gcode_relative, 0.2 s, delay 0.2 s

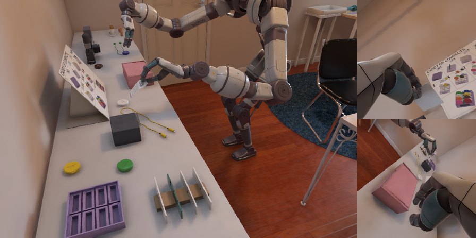R 857 -170 1004, 34 9 -94, -4 100 8, 26, tips 22 35 153, 29 82 154, 6 81 154. L 843 424 1003, 87 2 -50, -50 0 -87, 0, tips 22 -51 153, 30 -67 154, 6 -68 154. Base. Camera 981 1407 1448, -23 -79 -56, -95 30 -2

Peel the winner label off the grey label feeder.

T1 G91 G1 X0.0 Y0.0 Z0.0 A0.0 B0.0 C0.0 S26.2
T2 G91 G1 X-5.2 Y-47.7 Z2.3
T2 M100 (middle) -0.2 1.6 -0.4
